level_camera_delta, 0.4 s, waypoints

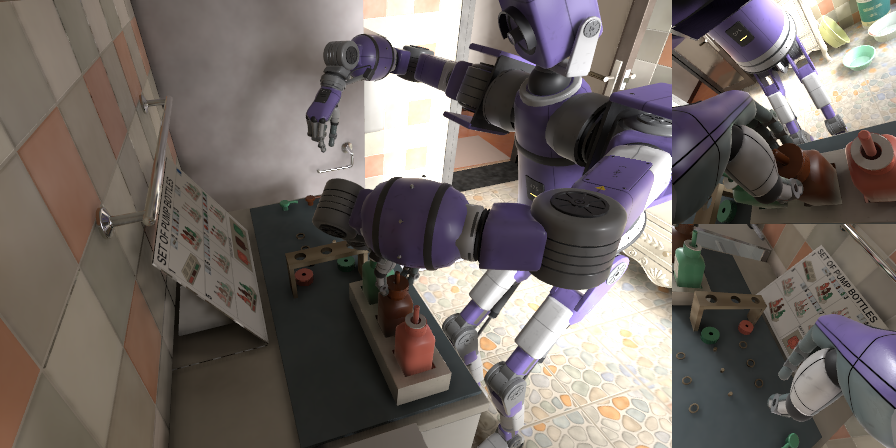R -44 431 973, 0 100 0, -55 0 -83, 10, tips 15 29 124, 15 65 125, 6 43 74, -10 40 65. L 84 510 536, 0 100 0, -81 0 -59, 38, tips 14 -19 124, 24 -73 126, 6 -72 126, -10 -43 56. Base. Camera 1497, -3 57 82, 100 5 0

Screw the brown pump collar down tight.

R500500500500498499501t500500500i500500500m500500500r500500500 L501501499500454500508t500504500i500495500m500494500r500500501 B500500500
